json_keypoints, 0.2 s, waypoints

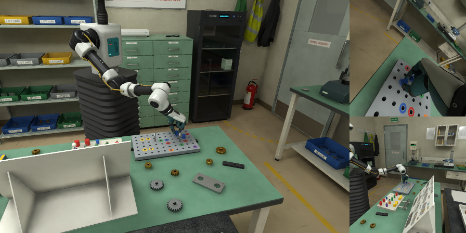R 642 -109 48, 0 0 -100, 64 77 0, 4, tips 15 31 124, 16 56 125, 7 45 63, -10 43 56, -22 42 51. Base. Camera 1183 -925 624, -51 74 -45, 82 58 3
{"arm": {"points": [642.4, -109.3, 167.6, 634.3, -118.2, 47.6, 649.8, -99.6, 47.6], "thumb": [15.1, 31.4, 124.0], "index": [16.0, 56.5, 125.3], "middle": [6.7, 44.7, 62.9], "ring": [-10.5, 43.3, 55.6], "little": [-22.0, 41.9, 50.7]}, "base": [0.0, 0.0, 0.000]}

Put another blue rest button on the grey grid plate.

{"arm": {"points": [642.7, -109.4, 162.8, 636.1, -116.8, 42.8, 648.9, -101.3, 42.9], "thumb": [16.9, 47.9, 118.3], "index": [19.0, 40.2, 118.6], "middle": [6.7, 44.7, 62.7], "ring": [-10.2, 42.8, 55.8], "little": [-21.6, 41.8, 50.7]}, "base": [-0.1, 0.0, 0.000]}
